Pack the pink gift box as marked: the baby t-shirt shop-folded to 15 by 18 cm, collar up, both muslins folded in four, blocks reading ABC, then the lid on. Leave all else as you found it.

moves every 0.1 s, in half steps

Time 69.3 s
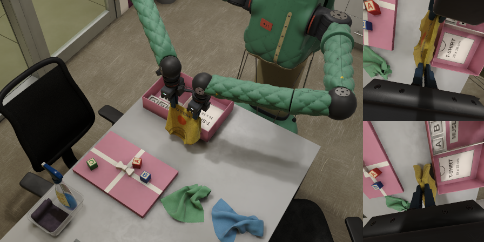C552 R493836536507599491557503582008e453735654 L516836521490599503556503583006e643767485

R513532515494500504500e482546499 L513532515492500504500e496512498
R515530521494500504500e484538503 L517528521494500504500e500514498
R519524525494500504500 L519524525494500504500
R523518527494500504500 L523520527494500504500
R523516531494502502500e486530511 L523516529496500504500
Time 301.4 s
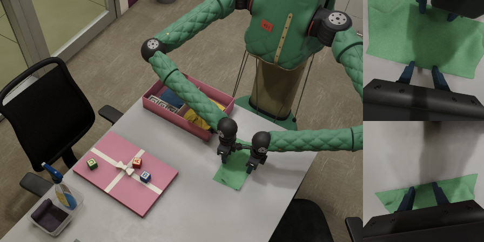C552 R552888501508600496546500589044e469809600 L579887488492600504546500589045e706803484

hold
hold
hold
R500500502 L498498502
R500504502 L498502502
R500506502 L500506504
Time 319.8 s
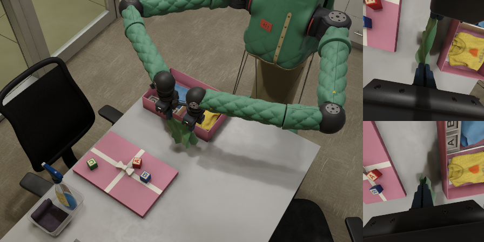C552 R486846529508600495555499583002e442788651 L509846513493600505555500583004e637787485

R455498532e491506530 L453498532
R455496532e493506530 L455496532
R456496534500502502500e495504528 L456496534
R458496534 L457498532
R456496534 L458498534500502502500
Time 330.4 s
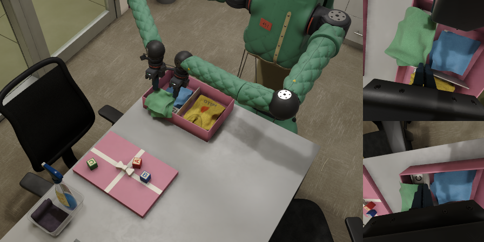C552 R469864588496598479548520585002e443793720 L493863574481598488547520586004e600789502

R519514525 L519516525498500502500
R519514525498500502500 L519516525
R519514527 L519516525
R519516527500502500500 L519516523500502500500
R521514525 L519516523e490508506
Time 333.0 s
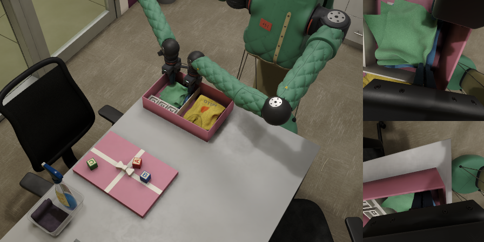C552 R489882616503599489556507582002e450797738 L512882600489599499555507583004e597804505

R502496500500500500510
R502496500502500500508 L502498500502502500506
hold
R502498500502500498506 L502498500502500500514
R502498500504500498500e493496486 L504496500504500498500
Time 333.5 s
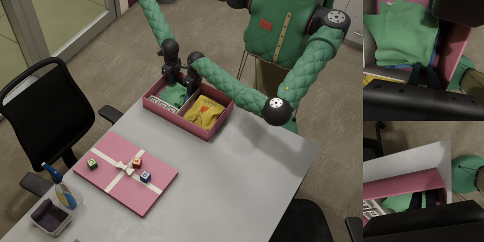C552 R489882616505600491556505583018e450797737 L512883600489599501556505583018e597804505

R502496500506500498509 L504496500506500496500
R502490500506500498500 L502492502506500496500
R504486504504500496500 L504486504506500498500
R506476506502500498500 L504476506
R506468506502500500500 L506468506
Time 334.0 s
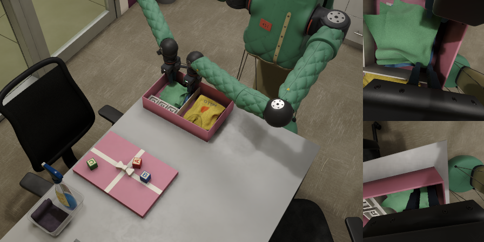C552 R489879617507600495556500583019e449796736 L512879601492600505556500583018e598805504

R504464504 L504464504
R502464500 L502464500
R500464496 L500464498
R500466494 L500466496500500498503
R500466494 L500466494
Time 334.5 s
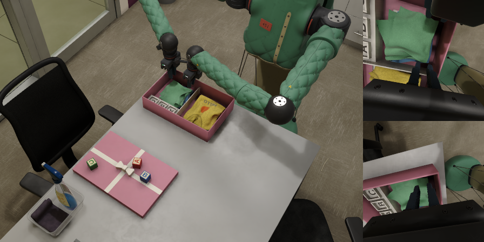C552 R489870616507600495556500583019e450794737 L512870600493600505556500583018e598800503

R498466494500500500503 L500464492
R498466490 L501466488e504480496
R497468488 L503470486
R499472488 L507472482
R499474488 L509474482
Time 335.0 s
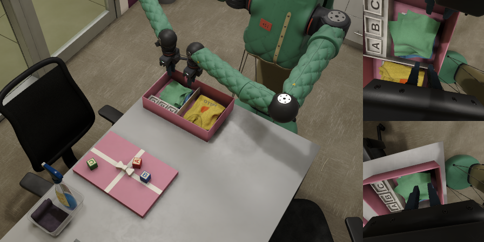C552 R488862613507600495556500583022e449793736 L512862596493600505556500583021e601795501

R499478488 L507478484
R500482492 L507484486
R500488494 L506488490
L506492494
R502496500
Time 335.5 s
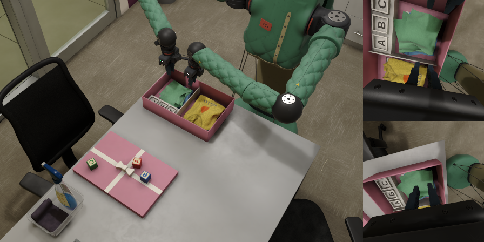C552 R487859611507600495556500583022e448793734 L513860593493600505556500583021e604793500

hold
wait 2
R502496498 L504496500
R502496496500496500503 L506494496500500502500
R500498494500492502500 L508492492
R498498490500490502507 L509492486502502502500
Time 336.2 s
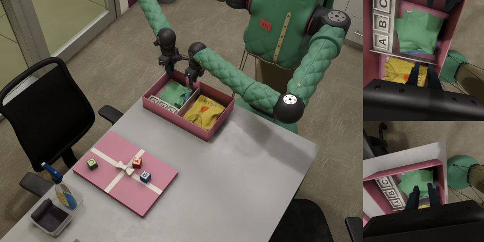C552 R486859610507600495554500584025e448793733 L514859592492600505556500583021e605792499

R495498486500486502500 L513490481502502502500
R493500484500482502504 L517488475502500504500
R491500480500478504500 L517486473502500504500
R491502478500476504504e488498469 L517486469504500504500
R489504476500474504500 L515486469504500506500
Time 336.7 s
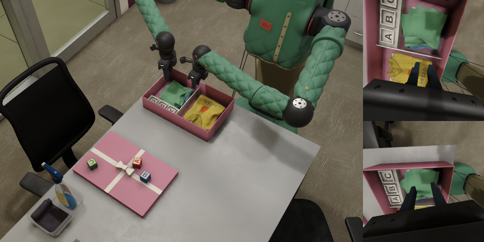C552 R484860605505600497538501593037e446793727 L518856585489599508557500582021e614793494

R487506475500472504503 L514488467502500506500
R489512475500472504500 L513490469502500504500
R489516475500472504500 L511490469502500504500
R491520476502472504500 L511490471504500506500
R493522476502472504500 L509490472e529506489
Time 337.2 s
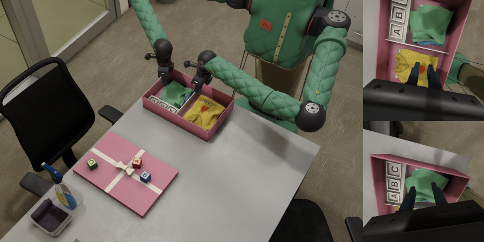C552 R480865598503600499512501599040e443794719 L520854576484598511557500582021e625794489

R493524478500474502500 L509494472502500504500e526504491
R495526480500476502503 L507496474502500504500e526508491
R495528482500480504500 L507498478502500504500e522512493
R495528484500482504500 L507496478502500504500e522510493
R500532490500488502500 L507496482502500504500e518510495
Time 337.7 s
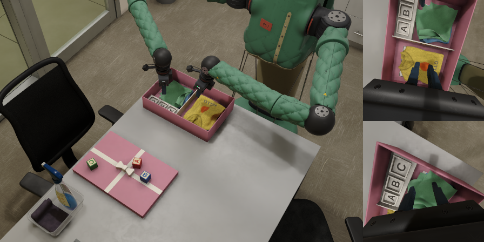C552 R478873593500600500490500599043e442797712 L522854569481597513557500582021e633794486

R500532496500494500500 L505496486502500504500
R502530500 L505498488
R502528500 L504498492502500502500
R502520500 L502496496
R502516500 L504498498500500502500
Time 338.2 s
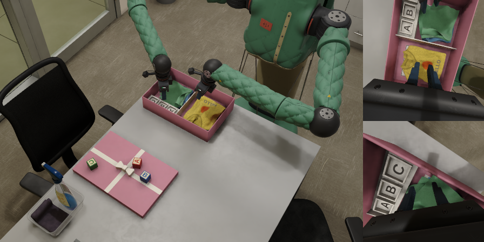C552 R478882592501600500487500599043e441799710 L522853566479597515557500582021e636795485

R502510500 L504498498
R504504502
R504500502
hold
hold
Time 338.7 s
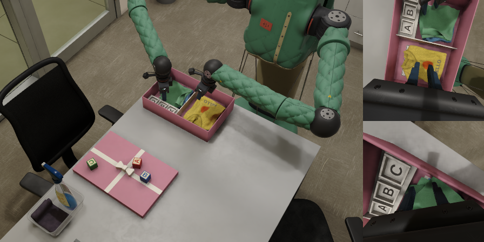C552 R478884592500600500487500599043e441800710 L522854566478597515557500582021e637795485

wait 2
R502498500
R502500500
hold
R502500500
hold
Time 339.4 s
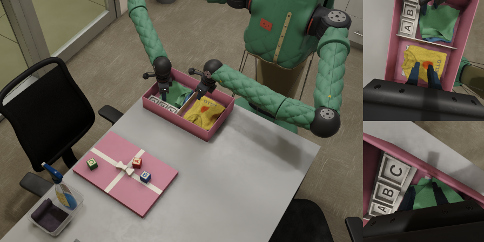C552 R478884592500600500487500599043e441800709 L522854566478597515557500582021e637795485

R502500502
R502500502
R502500500500498500496
R502500500
R504500500500500502494
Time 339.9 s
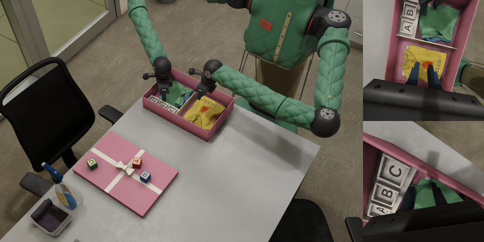C552 R478885592500600500487500599037e441800709 L522854566478597515557500582021e637795485

R504500500500500502490
R502500502500500500500
R502498502500500500510
hold
hold
hold
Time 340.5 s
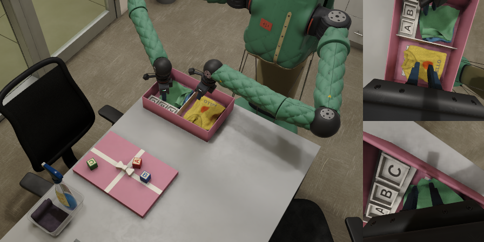C552 R478886592500600500486500599029e441801709 L522854566478597515557500582021e637795485

hold
hold
hold
R502498500
hold
R502500500
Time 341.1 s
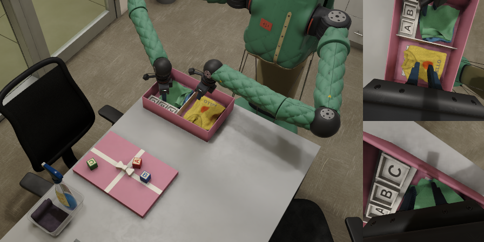C552 R478886592500600500486500599039e441801709 L522854566478597515557500582021e637795485

hold
R502500502
R502500502
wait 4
R502500500
hold
R502498502500500500494
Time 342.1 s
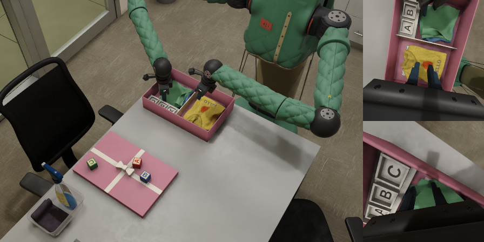C552 R478886592500600500486500599039e441801709 L522854566478597515557500582021e637795485

hold
R502500500
hold
R502498500500500500496
hold
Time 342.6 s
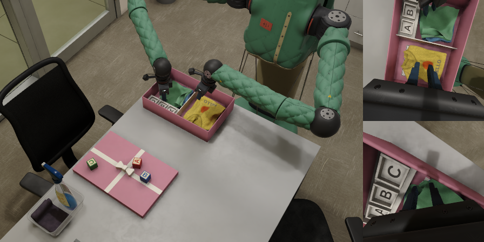C552 R478886592501600500487500599030e441801709 L522854566478597515557500582021e637795485

R502500502
hold
R504500500500500502495
hold
R502498502
hold
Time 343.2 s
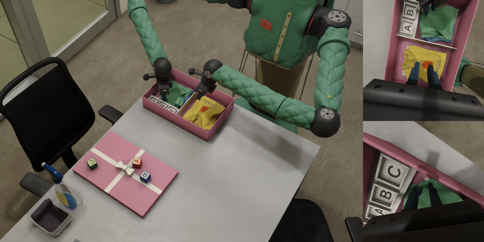C552 R478886592500600500487500599025e441801709 L522854566478597515557500582021e637795485

R502500500500500500496
hold
hold
hold
R504500502500500500495
hold
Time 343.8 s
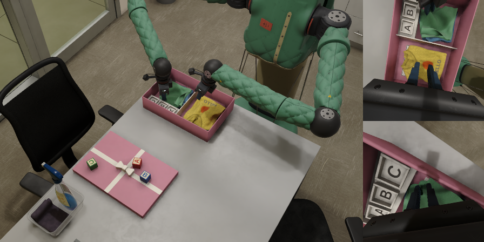C552 R478886592500600500487500599017e441801709 L522854566478597515557500582021e637795485

hold
R502498500
R502498500500500500495
hold
R502500502
hold
R504500500500500502494
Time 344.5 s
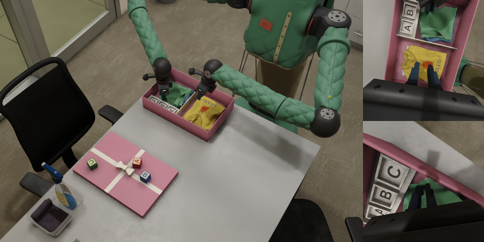C552 R478886592501600500487500599012e441801709 L522854566478597515557500582021e637795485

R504500500500500502494
hold
R502498502
hold
hold
R504500500500500500495
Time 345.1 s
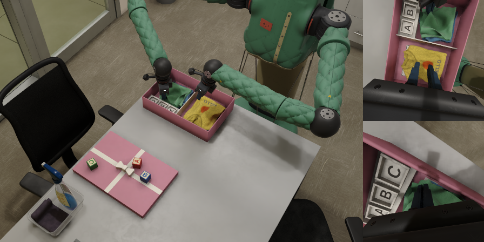C552 R478886592500600500487500599002e441801709 L522854566478597515557500582021e637795485

hold
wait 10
R502496500
R502494502
R502492502
R504486500
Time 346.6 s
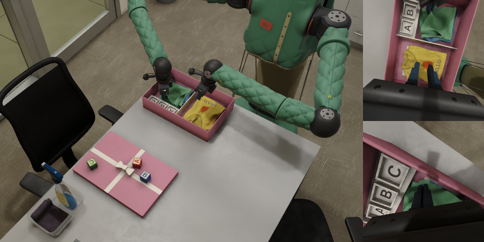C552 R478886592500600500487500599002e441801709 L522854566478597515557500582021e637795485

R504480500
R504478502
R504476502500502500500
R504474502
R506472504500504500500
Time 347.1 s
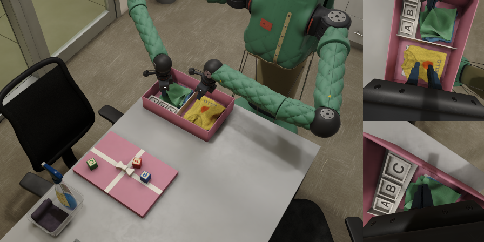C552 R478880592500600500488500599002e441799710 L522854566478597515557500582021e637795485

R506474506500504500500
R506474506500504500500
R506474504500504500500
R506474504500504500500
R508474506500506500500
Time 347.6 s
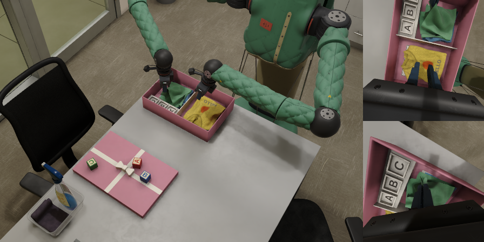C552 R479873594500600500492500600002e442798712 L522854566478597515557500582021e637795485

R508474506500506500500
R508474506500506500500
R508476508
R508478508502504500500
R508482506502506500500
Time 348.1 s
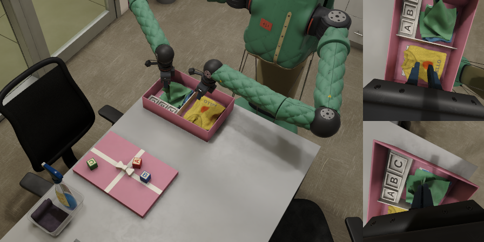C552 R481868595500600500497500600002e442796714 L522854566478597515557500582021e637795485

R506486504
R504490502500502500500
R504492502
R504494502
hold
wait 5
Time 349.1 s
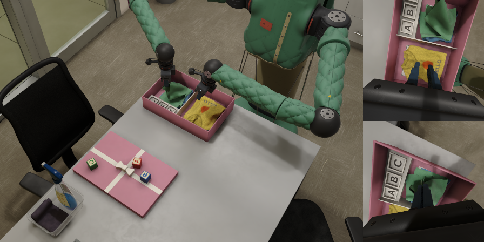C552 R482866596501600500499500600002e442796714 L522854566478597515557500582021e637795485

R504494502498502500500
R506490504
R510484506500504502500
R512478507500506502500
R516470509500506500500e500490496
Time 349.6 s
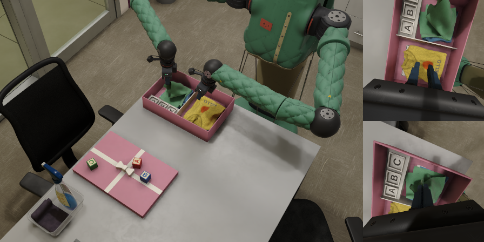C552 R483863597500600500502500600002e442795715 L522854566478597515557500582021e637795485

R519464513500506500500e500486500
R521456513500508500500
R521450511500508500500
R520444507
R518444503
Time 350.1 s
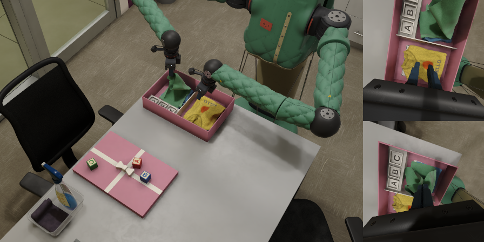C552 R488850600500600499508501600002e443791717 L522854566478597515557500582021e637795485

R514444501
R512440499
R512440499
R512440499
R510440498e497478484
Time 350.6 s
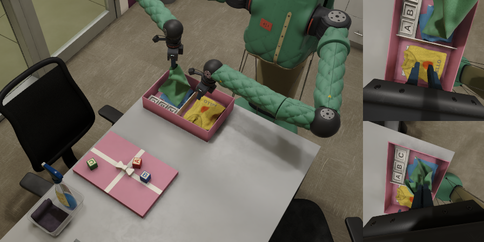C552 R491835600500600499507501600002e442788716 L522854566478597515557500582021e637795485

R506442494
R499442488
R497444482
R493446478
R489448475
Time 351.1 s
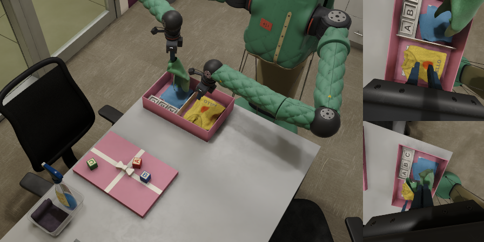C552 R489820595500600500507500600002e441782711 L522854566478597515557500582021e637795485

R485450473
R483452471
R481454471
R479458469
R474462467
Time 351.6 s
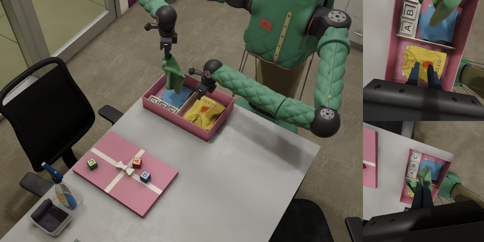C552 R483809587500600500507500600002e440779703 L522854566478597515557500582021e637795485

R472466465e496488466
R470470463e496488466
R468472461e496492464
R468482461e496498464
R466488462e498498460
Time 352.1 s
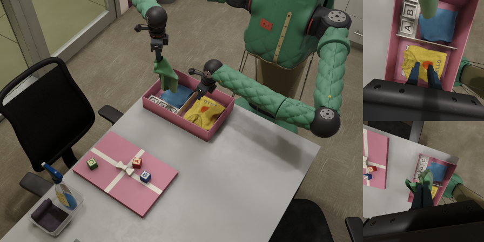C552 R474803576500600500507500600002e439776695 L522854566478597515557500582021e637795485

R464492460
R464496462
R462496462
R460496462
R460496462
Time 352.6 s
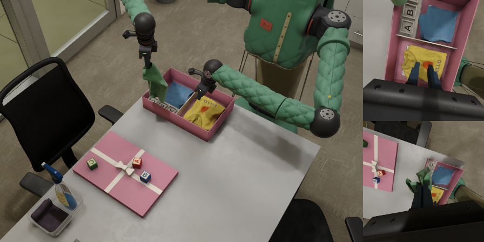C552 R462802565500600500507500600002e439775687 L522854566478597515557500582021e637795485

R460496462
R462500464
R464504466
R471510471
R477516477e501502474
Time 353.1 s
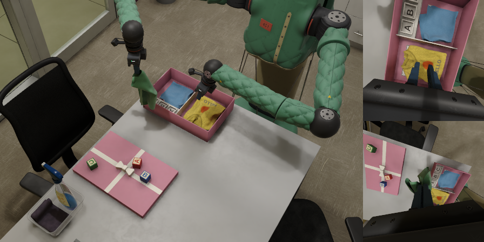C552 R452805556500600500507500600002e439776679 L522854566478597515557500582021e637795485

R483516483e501502476
R487510489
R494506492
R496502496
R500500498
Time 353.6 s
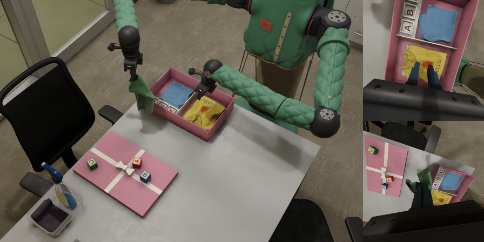C552 R449808553500600500507500600002e439776677 L522854566478597515557500582021e637795485

hold
hold
hold
hold
hold
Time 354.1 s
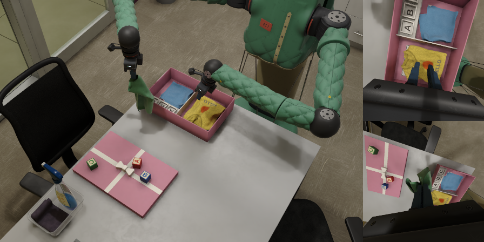C552 R449808553500600500507500600002e439776677 L522854566478597515557500582021e637795485

hold
hold
hold
hold
hold
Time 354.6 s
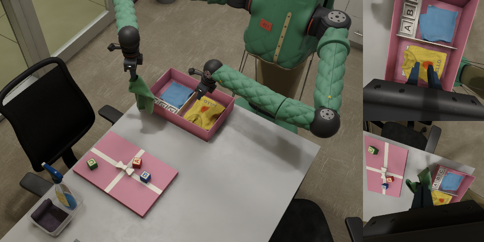C552 R449808553500600500507500600002e439776677 L522854566478597515557500582021e637795485

hold
hold
hold
hold
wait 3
L504496498
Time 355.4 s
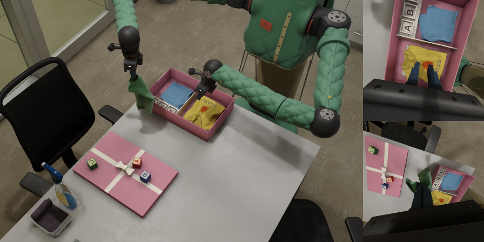C552 R449808553500600500507500600002e439776677 L522854566478597515557500582021e637795485

R504496500500498500500 L508494494500500500503
R506496498500494500500 L511492487500500502500
R508496498500490500500 L515490481502500502500
R508496496500486502500 L521488475502500502500
R510496496500482502500 L525484469502502504500
